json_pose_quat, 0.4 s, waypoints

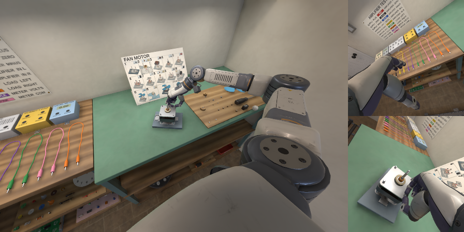R 515 -338 80, -1 11 -99, 59 80 8, 0, tips 17 35 106, 19 55 107, 6 43 72, -10 41 64, -21 39 57. L 381 400 304, 0 0 -100, -100 0 0, 96, tips 15 12 123, 21 -106 124, 4 -106 125, -13 -107 122, -28 -104 102. Base. Camera 115 -47 532, 55 -40 -73, -59 -81 0
{"right": {"position": [0.515, -0.338, 0.080], "rotation": [0.024, -0.310, -0.949, -0.049], "gripper": 0.000, "thumb": [0.017, 0.035, 0.106], "index": [0.019, 0.055, 0.107], "middle": [0.006, 0.043, 0.072], "ring": [-0.010, 0.041, 0.064], "little": [-0.021, 0.039, 0.057]}, "left": {"position": [0.381, 0.400, 0.304], "rotation": [0.000, 0.707, -0.707, 0.000], "gripper": 0.096, "thumb": [0.015, 0.012, 0.123], "index": [0.021, -0.106, 0.124], "middle": [0.004, -0.106, 0.125], "ring": [-0.013, -0.107, 0.122], "little": [-0.028, -0.104, 0.102]}, "base": [0.000, 0.000, 0.000]}

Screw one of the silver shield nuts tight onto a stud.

{"right": {"position": [0.514, -0.341, 0.081], "rotation": [0.039, -0.596, -0.801, -0.038], "thumb": [0.018, 0.041, 0.104], "index": [0.020, 0.050, 0.104], "middle": [0.006, 0.043, 0.068], "ring": [-0.010, 0.040, 0.059], "little": [-0.021, 0.040, 0.054]}, "left": {"position": [0.380, 0.400, 0.304]}}
